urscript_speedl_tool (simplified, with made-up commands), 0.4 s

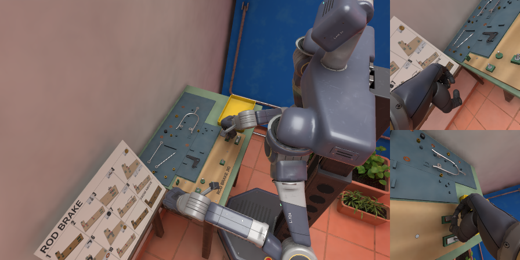R 157 985 805, 12 99 4, -54 4 84, 0, tips 18 37 107, 19 52 108, 6 44 66, -10 42 59, -21 41 53. L -61 940 425, 0 100 0, 66 0 -75, 8, tips 18 -30 106, 18 -64 108, 6 -43 74, -10 -40 66, -22 -39 60. Base. Camera 1005, 0 76 65, 100 0 0

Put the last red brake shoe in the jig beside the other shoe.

right: speedl(in_tool([-0.005, -0.003, 0.009, -0.23, 0.32, 0.01]), a=5)
right: rq_move(255)
right: set_thumb([0.000, 0.000, 0.000])
right: set_index([0.000, 0.000, 0.000])
right: set_middle([0.000, 0.000, 0.000])
right: set_ring([0.000, 0.000, 0.000])
right: set_little([-0.001, 0.000, 0.003])
left: speedl(in_tool([0.000, 0.001, 0.000, 0.00, 0.00, 0.00]), a=5)
left: rq_move(232)
left: set_thumb([0.000, 0.000, 0.000])
left: set_index([0.000, 0.000, 0.000])
left: set_middle([0.000, 0.000, 0.000])
left: set_ring([0.000, 0.000, 0.000])
left: set_little([0.000, 0.000, 0.000])
set_base([0.000, 0.000, 0.000])
